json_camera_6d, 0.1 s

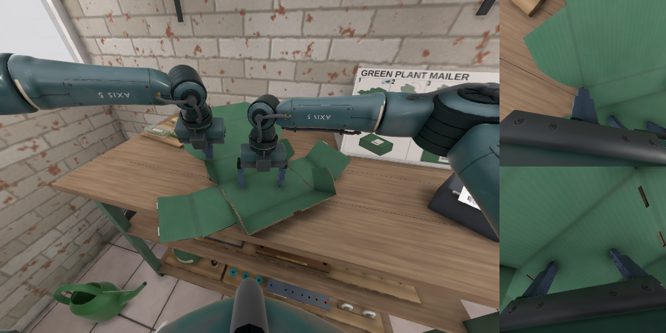R 32 48 485, 0 79 61, 100 -2 2, 99. L -119 -38 490, -1 52 85, 100 1 0, 0. Base. Head 0 38. Camera 350, 0 -79 -61
{"right": {"position": [0.032, 0.048, 0.485], "rotation": [-0.025, -0.613, 0.790, 1.000, -0.016, 0.019], "gripper": 0.099}, "left": {"position": [-0.119, -0.038, 0.490], "rotation": [0.012, -0.854, 0.520, 1.000, 0.014, -0.001], "gripper": 0.000}, "base": [0.000, 0.000, 0.000], "head": [-0.002, 0.663]}

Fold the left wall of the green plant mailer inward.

{"right": {"position": [0.029, 0.057, 0.495], "rotation": [-0.001, -0.613, 0.790, 1.000, -0.015, -0.010], "gripper": 0.100}, "left": {"position": [-0.120, -0.038, 0.492], "rotation": [0.015, -0.854, 0.521, 1.000, 0.016, -0.004], "gripper": 0.000}, "base": [0.000, 0.000, 0.000], "head": [-0.001, 0.663]}
